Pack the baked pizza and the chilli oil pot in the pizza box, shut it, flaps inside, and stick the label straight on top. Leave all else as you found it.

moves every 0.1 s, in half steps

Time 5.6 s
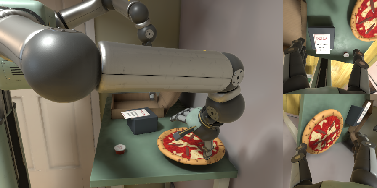C518 R544576395492569572448436556126t500425645i523574647m500574647r477574647e476510319 L509562459500600500527501404126t500576645i523426647m500426647r477426647e468465516

R520486544494490500500e548476542
R518486530490494504500e546472542
R518486516487500507500e541470538
R515488505486506511500e532464536
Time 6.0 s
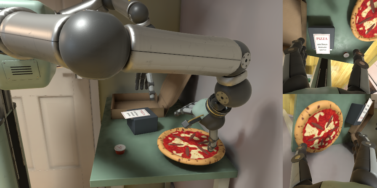C518 R548574401488573567447438558126t500425645i523574647m500574647r477574647e485505327 L509562459500600500527501404126t500576645i523426647m500426647r477426647e468465516

R513488493484510512500e529464530
R513486485481512512500e526466528
R513484479481514512500e522466526
R513484476484516512500e518468524
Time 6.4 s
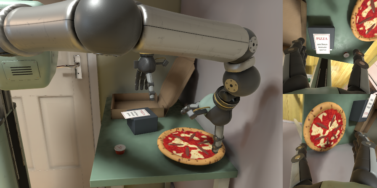C518 R552571397486581558461442571126t500425645i523574647m500574647r477574647e490497333 L509562459499600500527501404126t500576645i523426647m500426647r477426647e468465516

R513480476486514511500e518468524
R509484475484514510500e515474524
R508484479487512507500e511476520
R508484482490512504500e507482513
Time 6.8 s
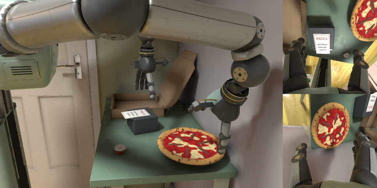C518 R555568391486585551472447580126t500425645i523574647m500574647r477574647e491491336 L509562459500600500527501404126t500576645i523426647m500426647r477426647e468465516

R505486487491510503500e507482516
R502490490494506503500e507486513
R500492494496504501500e508494514
hold
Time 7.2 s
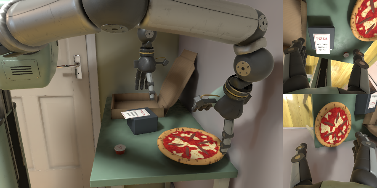C518 R556566389487587548477450583126t500425645i523574647m500574647r477574647e492488337 L509562459500600500527501404126t500576645i523426647m500426647r477426647e468465516

hold
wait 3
R493496504
hold
R496496501
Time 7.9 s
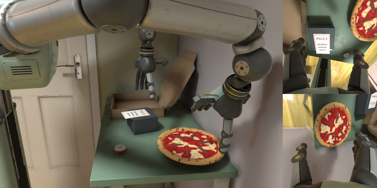C518 R555566390487587548477450584126t500425645i523574647m500574647r477574647e491488337 L509562459499600500527501404126t500576645i523426647m500426647r477426647e468465516

hold
hold
R496514504t500502500i500498500m500498500r500498500 L500500500497490500500t500498500i500502500m500502500r500502500
R494532506t500505500i500495500m500495500r500495500 L506502497496478498500t500494500i500506500m500506500r500506500
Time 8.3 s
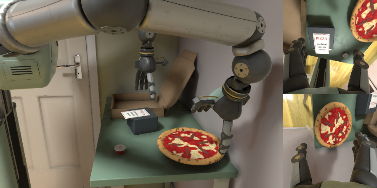C518 R555569390487587548477450584126t500426645i523573647m500573647r477573647e492488337 L509562459500600499532499405126t500575645i523427647m500427647r477427647e468466517

R496546507t500508500i500492500m500492500r500492500 L511506495494462500500t500491500i500509500m500509500r500509500
R497548506t500510500i500490500m500490500r500490500 L516510490492448500500t500489500i500510500m500510500r500510500
R496534504t500510500i500489500m500489500r500489500 L520510489489438500500t500490500i500510500m500510500r500510500
R497514503t500508500i500489500m500489500r500489500 L520510489487434501500t500492500i500511500m500511500r500511500
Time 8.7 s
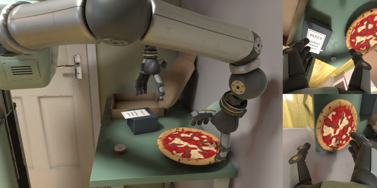C518 R555577391487587548477450584106t500436646i523560647m500560647r477560647e493493337 L514565456501600493567494426106t500563645i523439647m500439647r477439647e470471519

Rt500507499i500489499m500489499r500489499 L520510489489434503500t500493500i500511500m500511500r500511500
Rt500506499i500489499m500489499r500489499 L520512489489434503500t500494500i500511500m500511500r500511500
Rt500506500i500489500m500489500r500489500 L520510489487434504500t500494500i500511500m500511500r500511500
Rt500507499i500494500m500494500r500494500 L521510491486434505500t500493500i500510500m500510500r500510500
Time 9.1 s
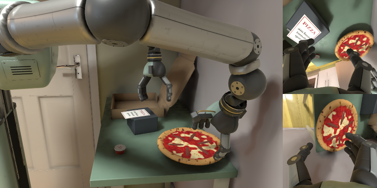C518 R555577391487587548477450584089t500442645i523549646m500549646r477549646e493493337 L518567454503599486592492462089t500557646i523451647m500451647r477451647e472479521

Rt500508499i500494500m500494500r500494500 L521512491486434508500t500492499i500504500m500504500r500504500
Rt500510500i500495500m500495500r500495500 L520512489484436510500t500491499i500504500m500504500r500504500
Rt500510500 L520510489486436511500t500490500
Rt500505500i500496500m500496500r500496500 L520510489486436511500t500499500i500503500m500503500r500503500
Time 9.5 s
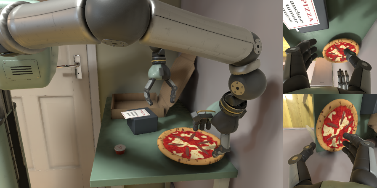C518 R555577391487587548477450584072t500453645i523543646m500543646r477543646e492493337 L524570451505597477599499517073t500548645i523457647m500457647r477457647e473487523

Rt500499500i500499500m500499500r500499500 L520512489484436512500t500490500i500508499m500508499r500508499
Rt500501500 L520512489486436514500t500500499i500501500m500501500r500501500
Rt500499500 L520510489484436515500t500497500
Rt500511500i500495500m500495500r500495500 L522510488483436517500t500499500e503532500
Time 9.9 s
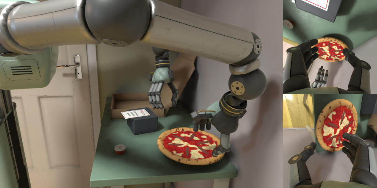C518 R555577391487587548477450584071t500453645i523542646m500542646r477542646e492493337 L529573448508595469579513560068t500545645i523459647m500459647r477459647e474495524

Rt500501500i500501500m500501500r500501500 L523510489484438518500
Rt500502500i500499500m500499500r500499500 L520510489483440519500t500499500
Rt500499500i500502500m500502500r500502500 L519512488481438521500
L519512491482438522500
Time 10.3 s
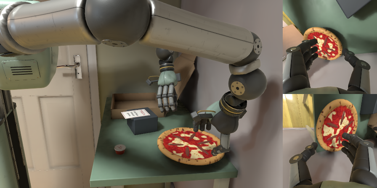C518 R555577391487587548477450584067t500456645i523541646m500541646r477541646e492493337 L534576445510592461540532586068t500544645i523459647m500459647r477459647e474503524

L520510489482440522500
L520510489481442524500
L520510489481442524500
L519510491482448522500
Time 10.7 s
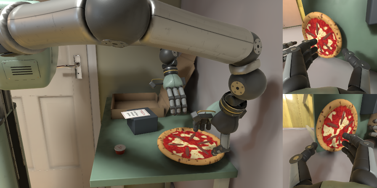C518 R555577391487587548477450584067t500456645i523541646m500541646r477541646e492493337 L538578443512589455500545589068t500544645i523459647m500459647r477459647e474511523

L514506495487460518500
L507504499491474511500
L501500499496488504500
hold
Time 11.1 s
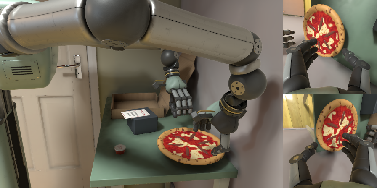C518 R555577391487587548477450584067t500456645i523541646m500541646r477541646e492493337 L541580441513586452476550583068t500544645i523459647m500459647r477459647e473514522

hold
L496498501
R497500503 L496500501
R496504504 L497508503
R496512504 L499516501
R496524504 L500530500
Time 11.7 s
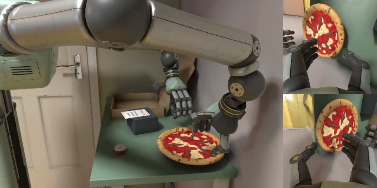C518 R555579391487587548477450584067t500456645i523541646m500541646r477541646e493494337 L541582441514587452477550583068t500544645i523459647m500459647r477459647e473515522

R496536504 L500542497
R494542503 L499548499
R496544504 L499546499
R496542504 L497544497500500500500
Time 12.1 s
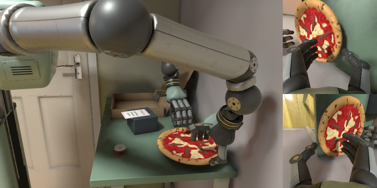C518 R555588392487587548477450584067t500456645i523541646m500541646r477541646e494498338 L542592441513587452477550583068t500544645i523459647m500459647r477459647e473520520

R494538506 L499538499
R496530504 L497530500
R497518503 L497518500
R496508501 L497508500
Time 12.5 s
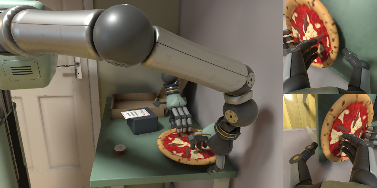C518 R554595392487587548477450583067t500456645i523541646m500541646r477541646e494502339 L542598440513587452477550583068t500544645i523459647m500459647r477459647e472524518

hold
hold
hold
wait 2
L494496503
